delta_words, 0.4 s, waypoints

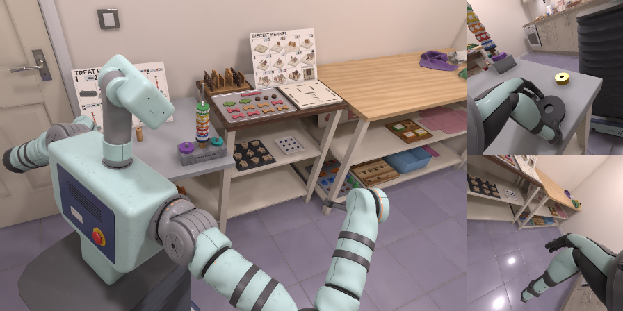R 380 675 517, 0 100 0, 63 0 78, 81, tips 13 -10 103, 18 89 104, 3 90 105. L -455 935 943, 1 89 -46, -100 1 -1, 32, tips 15 -8 96, 13 -69 95, 5 -37 59. Base. Camera 942, 5 65 75, 100 -8 0

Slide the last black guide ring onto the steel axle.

R up 1 away 1 tipaway 0t500500500i500500500 L up 20 ccw 1 close 15t499483497i502516495m500500497 B500500500
